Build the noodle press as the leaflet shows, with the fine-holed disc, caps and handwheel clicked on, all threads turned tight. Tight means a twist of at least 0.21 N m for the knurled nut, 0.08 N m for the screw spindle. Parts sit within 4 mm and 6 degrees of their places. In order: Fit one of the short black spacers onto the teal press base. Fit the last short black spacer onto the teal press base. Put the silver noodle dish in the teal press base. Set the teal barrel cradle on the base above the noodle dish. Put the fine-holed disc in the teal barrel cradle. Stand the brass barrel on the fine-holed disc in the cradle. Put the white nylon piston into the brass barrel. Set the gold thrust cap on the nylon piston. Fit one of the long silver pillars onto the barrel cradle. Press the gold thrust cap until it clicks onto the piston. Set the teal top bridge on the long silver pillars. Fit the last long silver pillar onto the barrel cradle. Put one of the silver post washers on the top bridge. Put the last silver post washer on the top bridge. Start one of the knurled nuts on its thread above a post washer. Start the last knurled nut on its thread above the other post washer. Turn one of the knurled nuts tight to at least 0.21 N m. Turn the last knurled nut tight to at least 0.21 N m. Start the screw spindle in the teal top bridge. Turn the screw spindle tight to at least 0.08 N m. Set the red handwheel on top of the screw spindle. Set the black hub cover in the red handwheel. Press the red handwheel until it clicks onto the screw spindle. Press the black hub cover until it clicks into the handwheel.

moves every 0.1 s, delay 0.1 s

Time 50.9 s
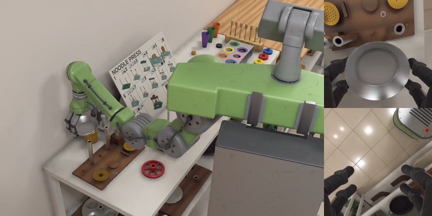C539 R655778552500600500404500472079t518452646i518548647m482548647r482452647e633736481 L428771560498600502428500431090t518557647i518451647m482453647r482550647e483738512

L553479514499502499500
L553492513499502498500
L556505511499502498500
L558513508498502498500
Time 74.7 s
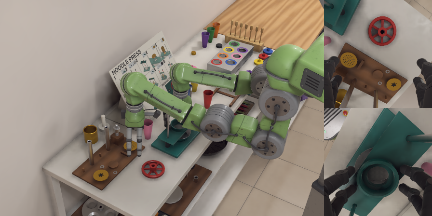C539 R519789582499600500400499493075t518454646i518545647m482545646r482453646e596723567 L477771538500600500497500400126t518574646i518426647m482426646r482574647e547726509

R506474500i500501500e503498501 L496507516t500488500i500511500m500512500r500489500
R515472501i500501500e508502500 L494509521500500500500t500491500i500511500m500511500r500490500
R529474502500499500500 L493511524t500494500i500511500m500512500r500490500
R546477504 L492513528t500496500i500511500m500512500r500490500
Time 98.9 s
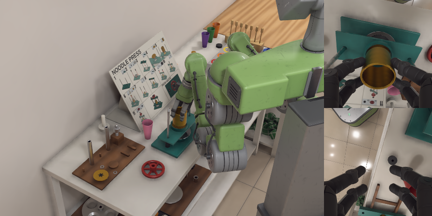C539 R575771611499600500403499526039t518472646i518528646m482528647r482473647e617730549 L520775582482598507460499408040t519528646i518472646m482471646r482529646e543746509

L501507499e500502497
L501505499501500499500
L501502499
hold
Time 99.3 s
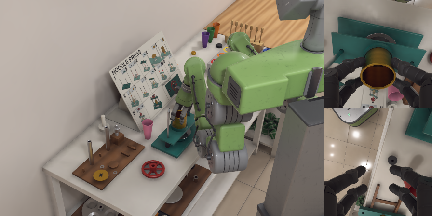C539 R575771611499600500403499526039t518472646i518528646m482528647r482473647e617730549 L520779582482598508460500408040t519528646i518472646m482471646r482529646e543747507

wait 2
Li501522493m501523493r501475492
L500499499i501522493m501523493r501475492
L500500499i501522493m501523493r501475492
Li501522493m501523493r501475492
Li501522493m501523493r501475492
Li501522493m501523493r501475492
Li501522493m501523493r501475492
L500500499t500493498i501511497m501512497r501487497
Lt500501500i500501500m500501500r500499500
Li500499500m500499500r500501500
Lt500501500i500499500m500499500r500501500
Lt500502500i500498500m500498500r500501500
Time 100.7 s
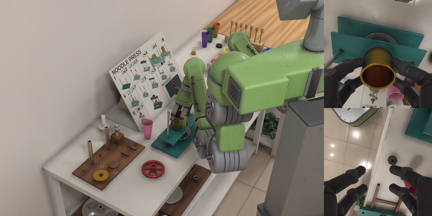C539 R575771611499600500403499526039t518472646i518528646m482528647r482473647e617730549 L520779582482598508460500408044t519530646i518470646m482469646r482531647e543748507

Lt500503500i500498500m500498500r500502500
Lt500505500i500494500m500495500r500505500
Li500495500m500496500
Li500497500r500503500
Lr500501500
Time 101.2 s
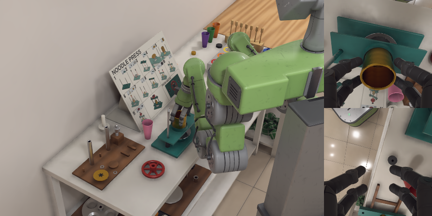C539 R575771611499600500403499526039t518472646i518528646m482528647r482473647e617730549 L520779582483598508460500408054t519534646i518465646m482465646r482535647e543748507

hold
hold
L501488499
L500475500
L499461501500501501500
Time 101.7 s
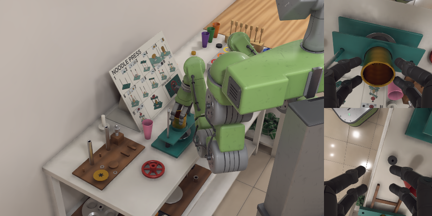C539 R575771611499600500403499526039t518472646i518528646m482528647r482473647e617730549 L520776582482598508460500408055t519535646i518464646m482464646r482536647e543747507

L497454501500502501500
L490456505500505501500
L481466510500509501500
L469480514500514501500
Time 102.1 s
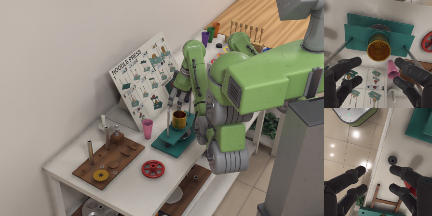C539 R575771611499600500403499526039t518472646i518528646m482528647r482473647e617730549 L517759584482598509455500411055t519535646i518464646m482464646r482536647e542735511

L458494515501518502500
L448506512502521502500
L443514506502523502500
L441516494502523502500
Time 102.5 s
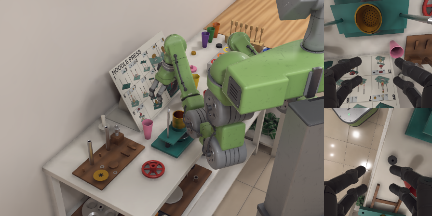C539 R575772611499600500403499526039t518472646i518528646m482528647r482473647e617730549 L499758590483598514433500426055t519535646i518464646m482464646r482536647e535733517

L442514482502521501500
L446510469501517501500
L449506461500513501500
L453502456500510500500
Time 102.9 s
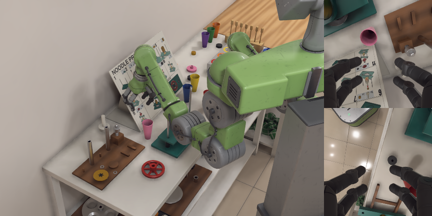C539 R575771611499600500403499526039t518472646i518528646m482528647r482473647e617730549 L475763582488597520415500447055t519535646i518464646m482464646r482536647e525736514

L455501454499508500500
L457500458
L459501466
L464504481500499501500
